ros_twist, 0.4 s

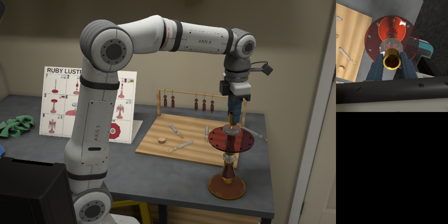R 375 -363 1106, 1 -1 -100, -93 -37 0, 30. Camera -516 -348 1607, 85 18 -49, 20 -98 -2

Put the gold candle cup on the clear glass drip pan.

twist: {linear: {x: 0.001, y: -0.002, z: -0.009}, angular: {x: 0.00, y: 0.00, z: 0.00}}
gripper: {position: 0.001}
